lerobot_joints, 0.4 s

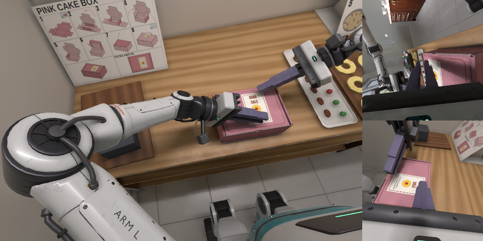R joints 87 45 -96 93 -47 47 -63, 498 -34 114, 1 80 -60, 100 -1 0, 0. L joints 114 37 -145 106 -155 -41 142, 396 8 119, -15 -91 -39, 6 39 -92, 12. Torso joints 324. Base. Camera 210 248 627, 41 0 -91, -17 -98 -8
{"right_j1.pos": 86.8, "right_j2.pos": 45.4, "right_j3.pos": -95.9, "right_j4.pos": 93.3, "right_j5.pos": -47.1, "right_j6.pos": 46.9, "right_j7.pos": -62.7, "right_grip.pos": 0, "left_j1.pos": 114.2, "left_j2.pos": 36.6, "left_j3.pos": -144.7, "left_j4.pos": 106.2, "left_j5.pos": -154.6, "left_j6.pos": -40.8, "left_j7.pos": 141.7, "left_grip.pos": 9, "t1.pos": 324.0, "forward.pos": 0.0, "left.pos": 0.0, "turn_left.pos": 0.0}

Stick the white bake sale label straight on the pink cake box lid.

{"right_j1.pos": 90.4, "right_j2.pos": 49.4, "right_j3.pos": -93.5, "right_j4.pos": 94.0, "right_j5.pos": -45.4, "right_j6.pos": 52.9, "right_j7.pos": -61.5, "right_grip.pos": 31, "left_j1.pos": 114.3, "left_j2.pos": 40.8, "left_j3.pos": -143.2, "left_j4.pos": 101.4, "left_j5.pos": -152.5, "left_j6.pos": -52.1, "left_j7.pos": 142.2, "left_grip.pos": 41, "t1.pos": 324.1, "forward.pos": 0.1, "left.pos": 0.0, "turn_left.pos": 0.0}
